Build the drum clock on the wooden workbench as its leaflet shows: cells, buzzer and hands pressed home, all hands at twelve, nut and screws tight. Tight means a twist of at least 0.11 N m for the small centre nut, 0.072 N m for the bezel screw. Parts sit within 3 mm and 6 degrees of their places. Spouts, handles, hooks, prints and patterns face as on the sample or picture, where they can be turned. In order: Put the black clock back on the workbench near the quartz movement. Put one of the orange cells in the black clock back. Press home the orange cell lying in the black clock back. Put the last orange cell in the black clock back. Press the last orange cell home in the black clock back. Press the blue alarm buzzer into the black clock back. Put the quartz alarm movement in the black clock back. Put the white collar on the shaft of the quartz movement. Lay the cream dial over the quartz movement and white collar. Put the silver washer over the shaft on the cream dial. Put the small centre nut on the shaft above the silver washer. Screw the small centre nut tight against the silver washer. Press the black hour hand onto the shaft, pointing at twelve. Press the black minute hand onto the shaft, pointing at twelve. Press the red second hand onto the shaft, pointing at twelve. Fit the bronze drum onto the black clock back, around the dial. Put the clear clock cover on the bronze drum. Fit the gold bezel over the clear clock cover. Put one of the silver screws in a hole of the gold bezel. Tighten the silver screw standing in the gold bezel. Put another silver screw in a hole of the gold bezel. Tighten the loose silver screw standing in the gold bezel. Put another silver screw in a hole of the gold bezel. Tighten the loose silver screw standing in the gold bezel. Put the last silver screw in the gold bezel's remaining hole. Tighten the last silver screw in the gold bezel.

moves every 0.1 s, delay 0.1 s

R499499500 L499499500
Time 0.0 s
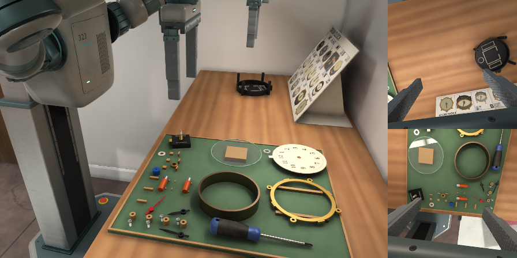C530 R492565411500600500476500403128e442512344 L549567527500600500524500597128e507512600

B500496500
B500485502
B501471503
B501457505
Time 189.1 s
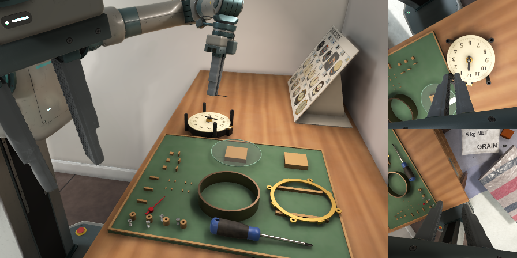C530 R466550312503598517426514434040e397530277 L512596473485597482545523587011e494544565

R483489475488499502500e480471506 L498522516513509487500
R485490477490499502500e482475506 L499527512512508489500
R487492481491500502500e485479506 L499531507508505492500
R491494487494500501500e490486504 L499528503505503495500
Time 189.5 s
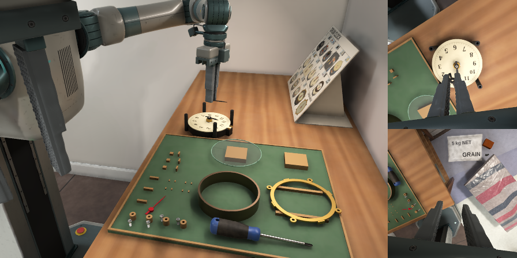C530 R461547304501600505427504432040e390521278 L511604478497600497554504584011e495544563

L499520501
L499511501
L499505501
L499502501
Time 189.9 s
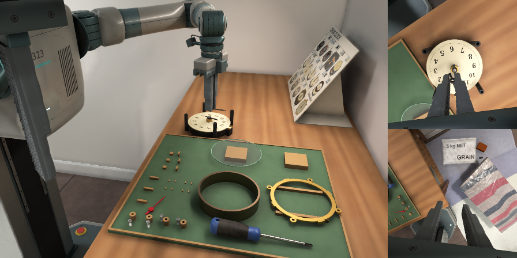C530 R459546301500600501427501432040e387517279 L511610478500600500556500583010e496547562

L499501500
hold
hold
hold
L499501503501505501500
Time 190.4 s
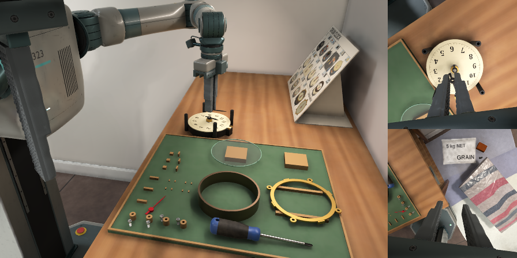C530 R459546301500600501427501432040e387517279 L511611478500600500556500583011e496548562

L497502506501511502500
L496504509502516503500
L496505509502517503500
L497509508502514503500
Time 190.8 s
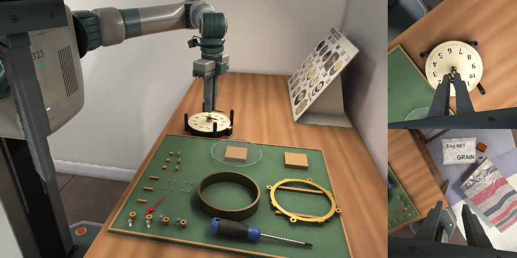C530 R459546301500600501427501432040e387517279 L511612479499600501564500577011e496548562

L498511505502509502500
L498511503
L499509502
L499507501500501500500
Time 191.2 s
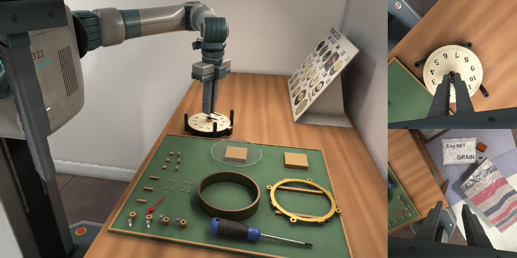C530 R459546301500600501427501432040e387517279 L510615481496600504573500569011e496550562

L499505501
hold
hold
hold
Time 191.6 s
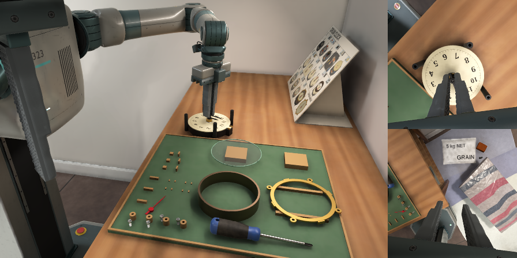C530 R459546301500600501427501432040e387517279 L510617481496600504573501568011e496551562

hold
L499502501
L499503501
L499505501
L499506501
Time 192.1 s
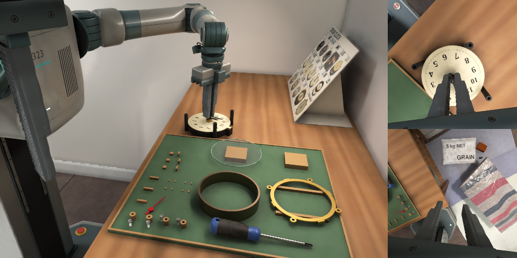C530 R459546301500600501427501432040e387517279 L510618481496600504573500568011e496551562

L499507501
L499509501
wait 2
L499506501
L499504501
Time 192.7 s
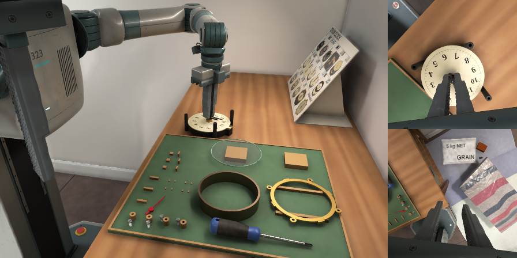C530 R459546301500600501427501432040e387517279 L510618481497600504573500568011e496552562

L499502501
L499501501
hold
hold
L499499501
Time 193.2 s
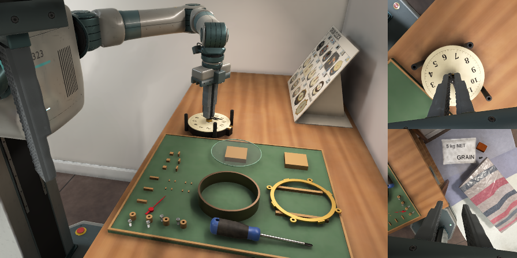C530 R459546301500600501427501432040e387517279 L510618481496600504573500568011e496552562

hold
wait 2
L499499501500500500510
L499499501500500500506
hold
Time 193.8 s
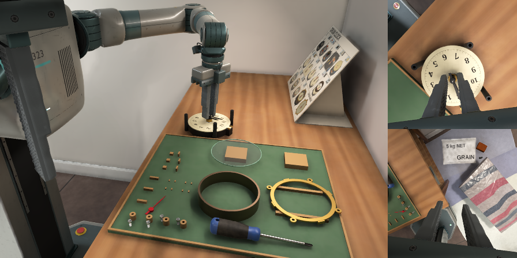C530 R459546301500600501427501432040e387517279 L510618481496600504573500568021e496552562

hold
hold
L499497500
L499492500
L499480499500498500500
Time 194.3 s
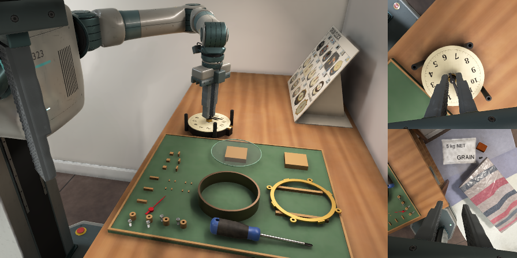C530 R459546301500600501427501432040e387517279 L510617481496600504573500568017e496552562

L499468498500495500500
L495463486500488499500
L489465471500481499500
L482475454500475499500e525482459
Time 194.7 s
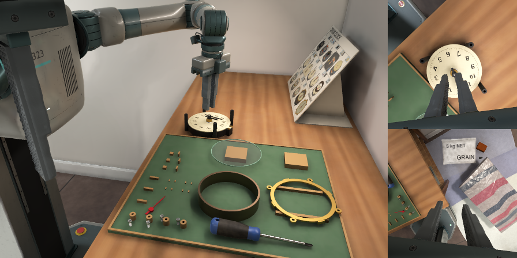C530 R459545301500600501427501432040e387517279 L509608479496600503568500574017e497548561

L477484442499470500500e529485447
L475492435499468500500e530487440
L473496432499467500500e529490435
L473499431499467499500e526490430
